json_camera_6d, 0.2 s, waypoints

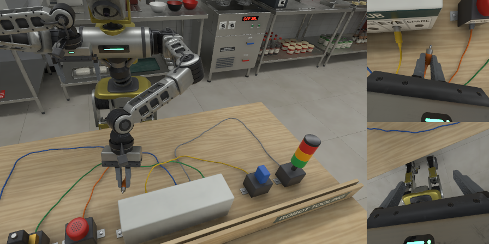R -369 -160 795, -6 74 67, -98 8 -17, 110. L -187 192 695, -5 93 37, -100 -3 -6, 13. Base. Camera 687, 6 -74 -67
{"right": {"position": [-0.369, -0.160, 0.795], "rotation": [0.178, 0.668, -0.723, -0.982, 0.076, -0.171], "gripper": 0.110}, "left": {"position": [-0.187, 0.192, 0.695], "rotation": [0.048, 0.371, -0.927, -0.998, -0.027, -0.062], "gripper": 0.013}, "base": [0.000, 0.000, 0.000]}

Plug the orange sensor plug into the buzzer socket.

{"right": {"position": [-0.369, -0.160, 0.795], "rotation": [0.178, 0.668, -0.723, -0.982, 0.075, -0.172], "gripper": 0.110}, "left": {"position": [-0.130, 0.187, 0.699], "rotation": [0.191, 0.363, -0.912, -0.981, 0.083, -0.172], "gripper": 0.000}, "base": [0.000, 0.000, 0.000]}
